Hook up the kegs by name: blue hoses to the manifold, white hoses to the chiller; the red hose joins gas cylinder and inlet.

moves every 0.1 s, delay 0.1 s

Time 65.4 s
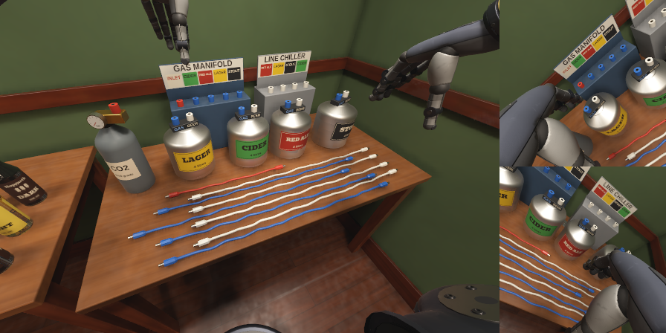C543 R571539333500600500473500596096t515488623i521606624m504606625r487607622l472604602e626515250 L468521357500600500527500404096t515512623i521394624m504394625r487393622l472396602e423511285

hold
R500498500 L500498500
R500492500e500493500 L500492500e500493500
R500485500e500485500 L500485500e499485500
R500479499e500479500 L500479499e500479500
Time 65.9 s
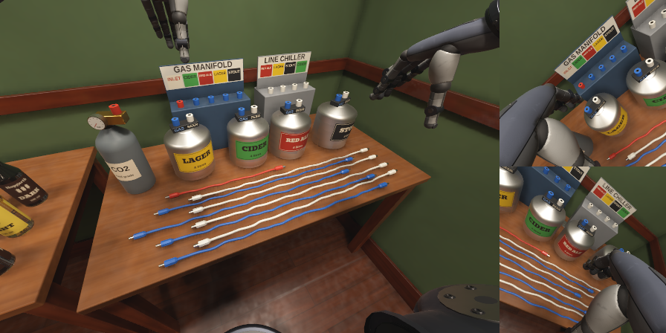C543 R571539333500600500473500596096t515488623i521606624m504606625r487607622l472604602e626515250 L468521357500600500527500404096t515512623i521394624m504394625r487393622l472396602e423511285

R499475499e499477500 L499475499e502477499
R499475500e499478500 L500475500e502477499
R500478500e500479500 L500478500e501479500
R500479500e500479500 L500479500e500479500
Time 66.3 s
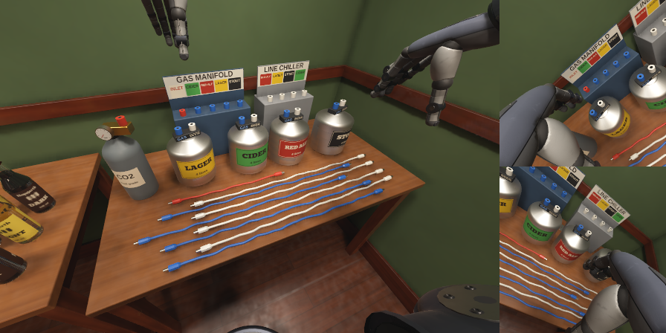C543 R571537333500600500473500596096t515488623i521606624m504606625r487607622l472604602e626515250 L468519357500600500527500404096t515512623i521394624m504394625r487393622l472396602e424511285

R500480500e500479500 L500480500e500480500
R500480500e500480500 L500480500e499480500
R500480500e500480500 L500480500e499480500
R500480500e500480500 L500480500e500480500
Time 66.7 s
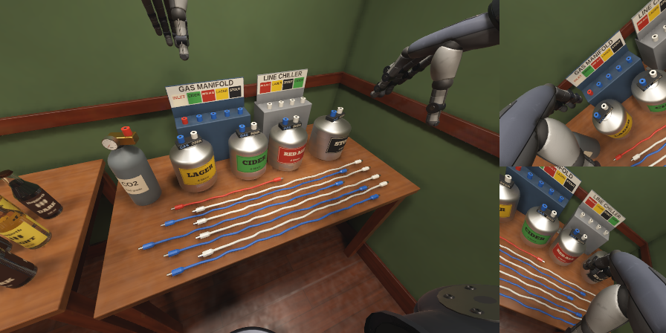C543 R571538333500600500473500596096t515488623i521606624m504606625r487607622l472604602e626514250 L468519357500600500527500404096t515512623i521394624m504394625r487393622l472396602e424510285

R500480500e500480500 L500480500e500480500
R500481500e501481500 L500481499e499481500
R500486499e502483500 L500486499e496483501
L499494500
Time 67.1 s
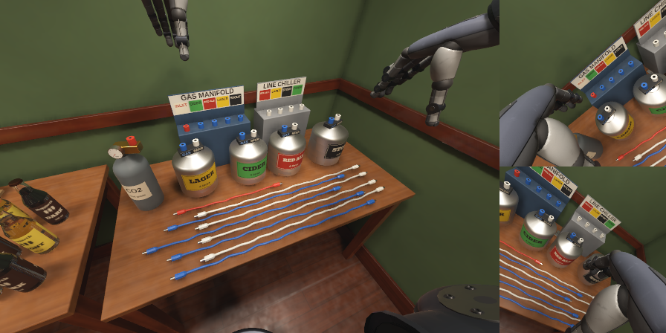C543 R571538333500600500473500596096t515488623i521606624m504606625r487607622l472604602e626515250 L469520357500600500527500404096t515512623i521394624m504394625r487393622l472396602e424512285

R499499500
hold
hold
hold
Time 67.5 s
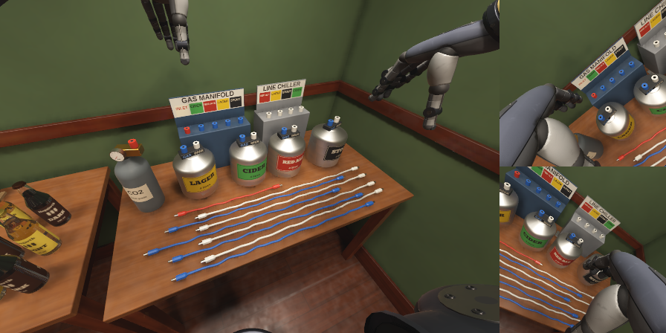C543 R571539333500600500473500596096t515488623i521606624m504606625r487607622l472604602e626515250 L468521357500600500527500404096t515512623i521394624m504394625r487393622l472396602e423511285

hold
hold
Li501500500m501500500r500516501l500505502
Li502500500r500543492l502529507
